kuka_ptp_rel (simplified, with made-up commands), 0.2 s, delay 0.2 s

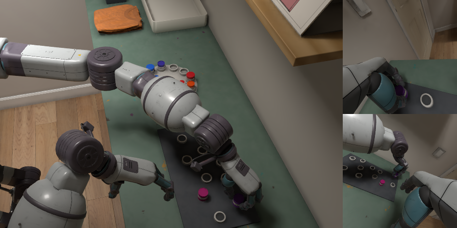R joints 99 60 -34 123 -115 100 -135, 680 -307 226, 0 0 -100, 100 0 0, 119, tips 21 -14 152, 30 130 154, 6 130 155. L joints 125 -5 -85 44 74 -57 17, 972 -263 84, 1 1 -100, -82 57 0, 22, tips 22 -37 153, 34 -79 154, 8 -79 154. Torso joints 280. Base. Camera 732 -805 1088, 4 67 -74, 100 -6 0

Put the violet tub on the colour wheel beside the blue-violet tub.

R: PTP_REL {A1 -0.29, A2 0.29, A3 0.16, A4 0.06, A5 0.11, A6 -0.29, A7 -0.07}
L: PTP_REL {A1 -0.23, A2 6.27, A3 0.10, A4 7.90, A5 -0.27, A6 -0.79, A7 0.98}
L: GRIP(6.9)
L: SET_thumb({thumb_x -0.1, thumb_y 3.8, thumb_z 1.6})
L: SET_index({index_x 0.0, index_y -1.8, index_z 0.6})
L: SET_middle({middle_x 0.6, middle_y -1.9, middle_z 0.8})
